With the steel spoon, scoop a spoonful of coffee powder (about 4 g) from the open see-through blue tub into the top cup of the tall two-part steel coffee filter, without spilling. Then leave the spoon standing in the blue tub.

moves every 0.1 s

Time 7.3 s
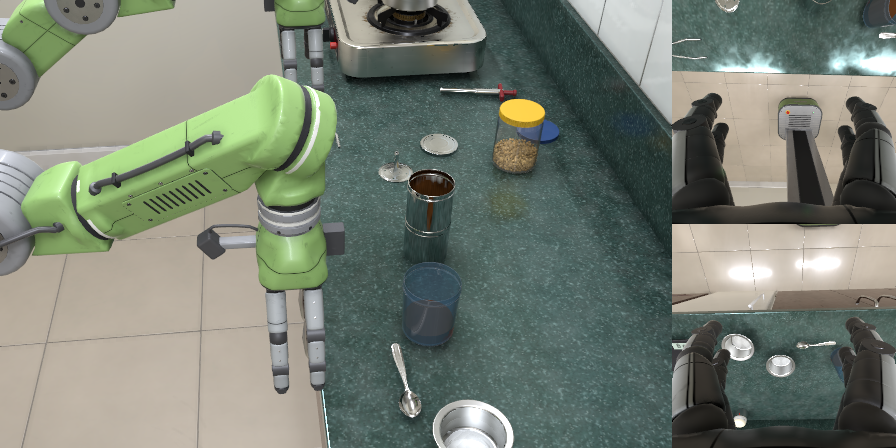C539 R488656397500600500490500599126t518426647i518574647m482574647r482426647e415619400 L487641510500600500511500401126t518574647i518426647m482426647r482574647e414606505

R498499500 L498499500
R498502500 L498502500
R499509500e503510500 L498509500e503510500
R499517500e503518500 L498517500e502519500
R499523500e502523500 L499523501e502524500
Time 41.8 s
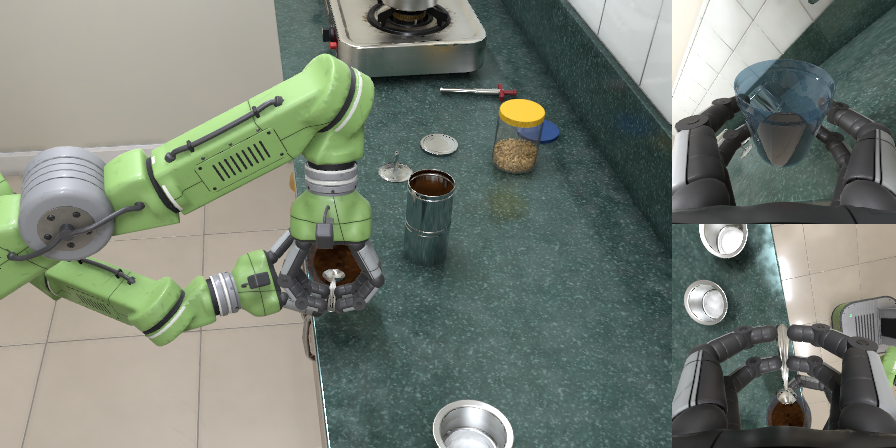C539 R498669416499595469400501507008t518487630i518511630m482510631r482490631e426631419 L499691460594494534528570434071t518543646i518456646m482458646r482542646e375697483

R498511505 L501498465
R499515512500500501500 L500498481
R499517518
R500517522
R500518523
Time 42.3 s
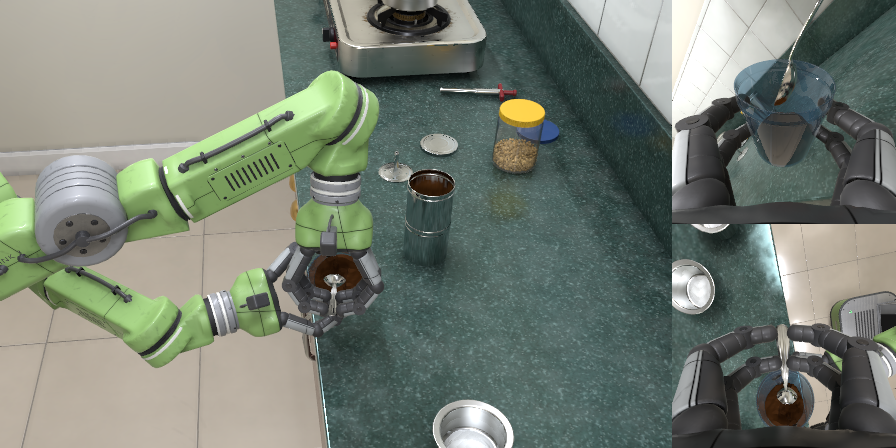C539 R498678425497595469400500507008t518487630i518511630m482510631r482490631e427636422 L499691452594494534528570434071t518543646i518456646m482458646r482542646e378695478

R499517522 L499499501
R499517520
R499513517
R499509513e502504507
R499505507e501500503
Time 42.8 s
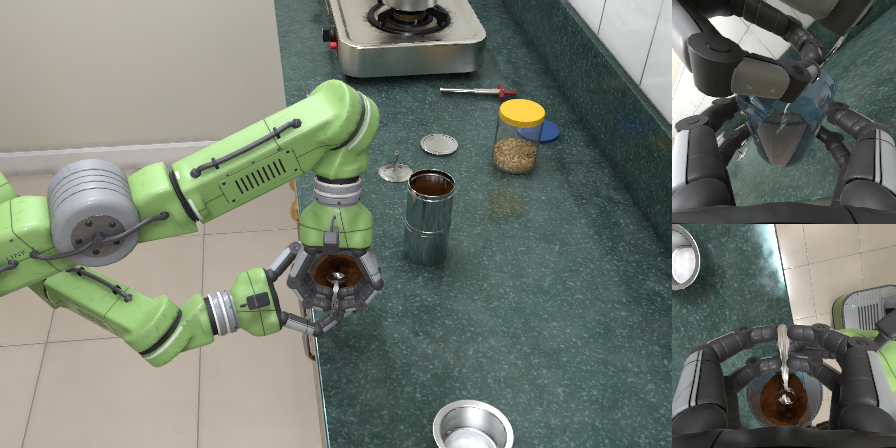C539 R499685434498595469400500507008t518487630i518511630m482510631r482490631e429641428 L500691453594494534528570434071t518543646i518456646m482458646r482542646e378695478

hold
hold
hold
hold
hold
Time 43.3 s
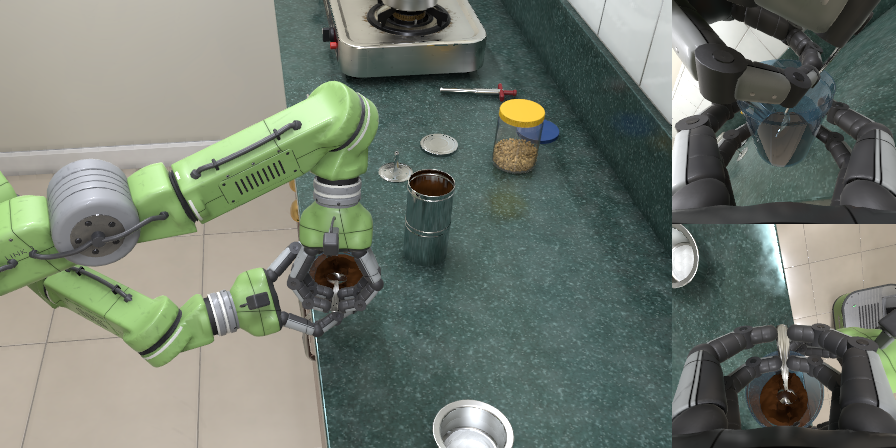C539 R499686434498595469400500507008t518487630i518511630m482510631r482490631e429641428 L500691453594494534528570434071t518543646i518456646m482458646r482542646e378695478

R498498501 L499499501
R498498502
L499499501
hold
hold
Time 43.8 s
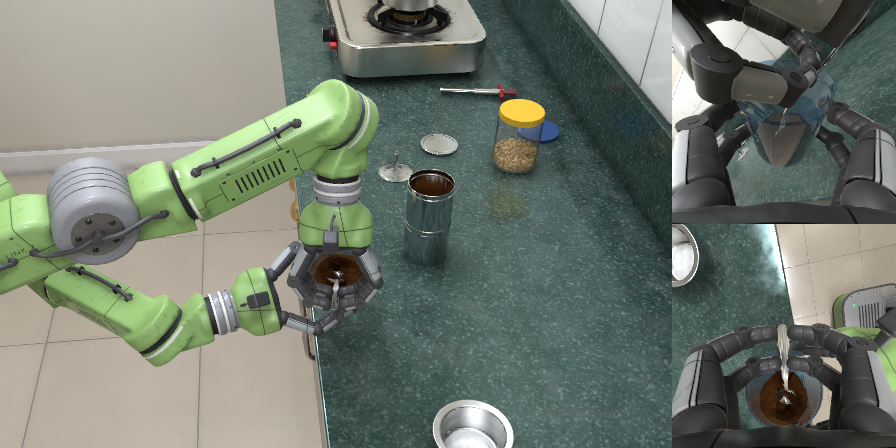C539 R499685434498595469400500507008t518487630i518511630m482510631r482490631e429641428 L500691453594494534528570434071t518543646i518456646m482458646r482542646e378695478

hold
Rt500502499i500497499m500498499r500502498
R498499499t500500501i500499500m500499500r500501500
Rt500499500i500501500m500501500r500499500
Rt500498500i500502500m500502500r500498500
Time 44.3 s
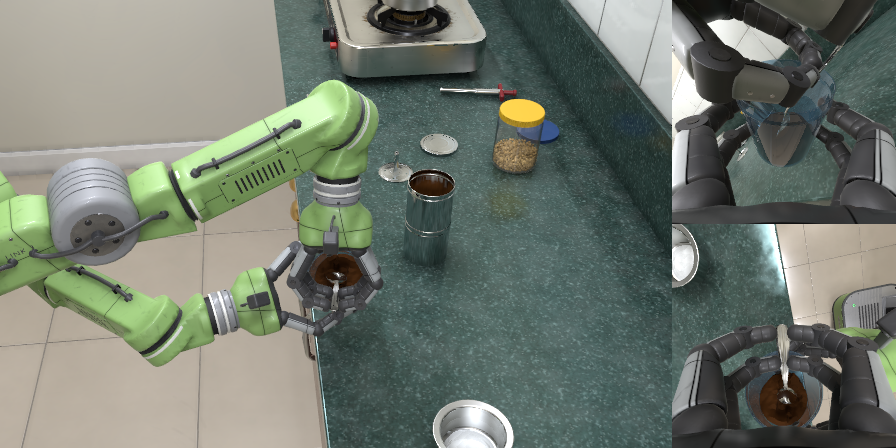C539 R499685434498595469400500507009t518486630i518511630m482510631r482489631e428641428 L500691453594494534528570434071t518543646i518456646m482458646r482542646e378695478

Rt500497500i500503500m500503500r500497500
Rt500497500i500504500m500504500r500496500
Rt500494500i500507500m500509500r500492500
Rt500496500
Rm500505500
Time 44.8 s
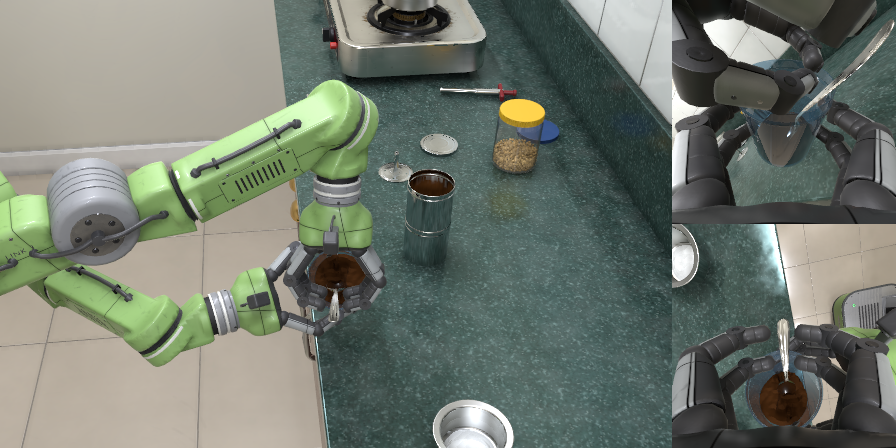C539 R499685434498595469400500507022t518480630i518519631m482519631r482481631e429641428 L500691453594494534528570434071t518543646i518456646m482458646r482542646e378695478

Ri500502500
hold
hold
hold
hold
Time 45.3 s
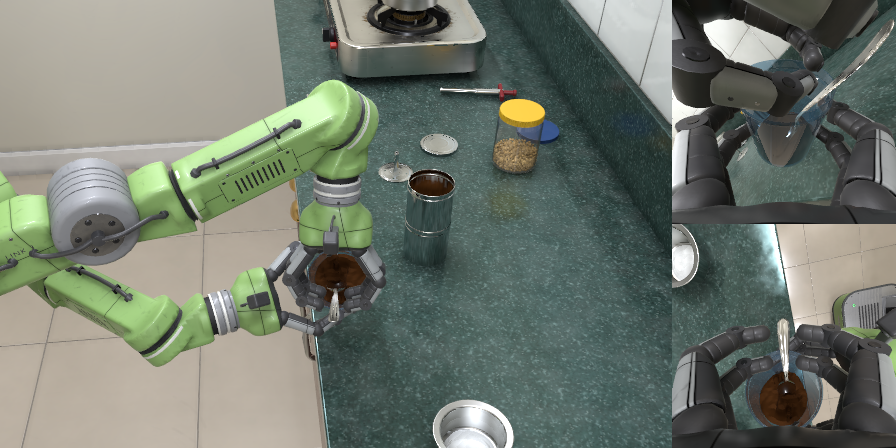C539 R499685434498595469400500507024t518480631i518520631m482520631r482480631e429641428 L500691453594494534528570434071t518543646i518456646m482458646r482542646e378695478

R498498499
hold
R498494499
R498488498
R498481497
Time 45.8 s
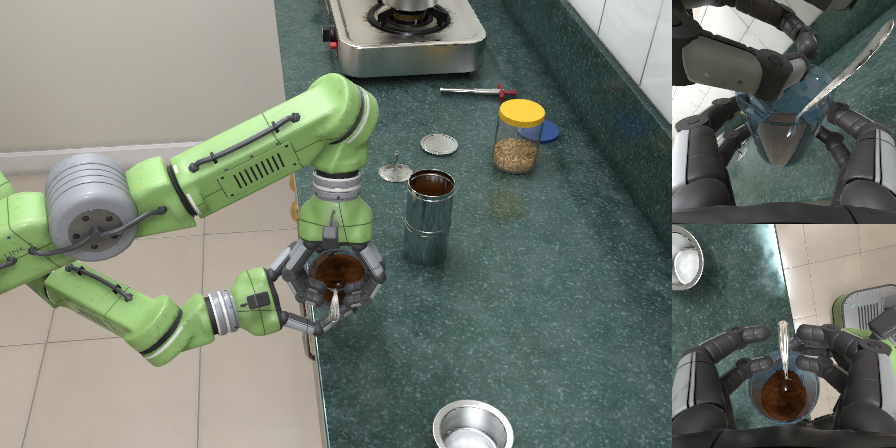C539 R499682433498595469400500507024t518480631i518520631m482520631r482480631e428639428 L500691453594494534528570434071t518543646i518456646m482458646r482542646e378695478

R498477497
R498478496 L500499500
R499486494500501500500 L503500500497500500500
R501492489502502499500 L508500501493501500500
R503496483504505499500 L514500501488501501500
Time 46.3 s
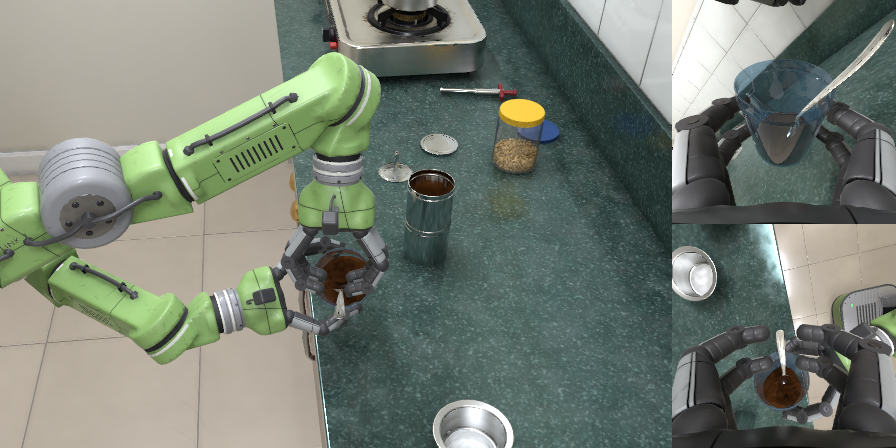C539 R499674429498596471400501509024t518480631i518520631m482520631r482480631e429632425 L502692453594497533527565429071t518543646i518456646m482458646r482542646e380694477

R504498478507508498500 L519502500484502502500
R506498473509510497500 L523502500481502502500
R507498469510511497500 L525502500479503502500
R507497466510512497500 L526502500478503503500
R507498466511513497500e505502472 L526502501479503503500
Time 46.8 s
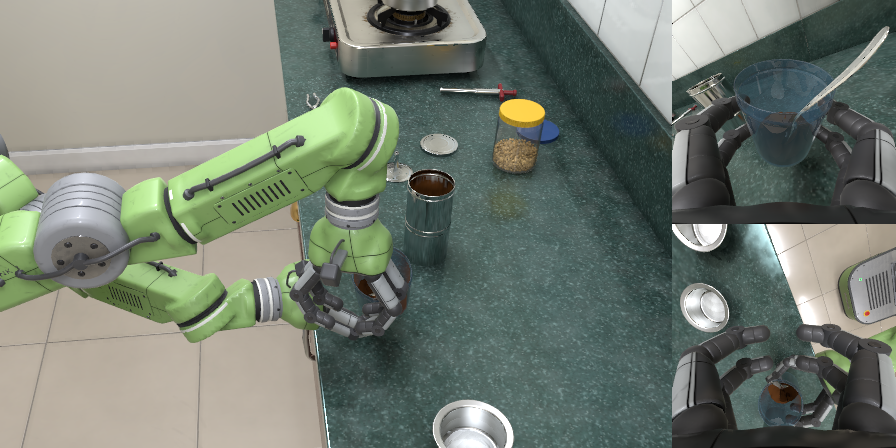C539 R504674413499599489405503530024t518480631i518520631m482520631r482480631e431635413 L516694452595513528522535409071t518543646i518456646m482458646r482542646e389689475

R507499468511513497500e505501472 L525502502479503502500e512492500
R506498471510512497500 L523504501481503502500
R505498474509510497500 L520504501484502502500
R504498480507507498500e502499483 L516504502488502502500
R502499488504505499500e501496490 L511505501491502502500
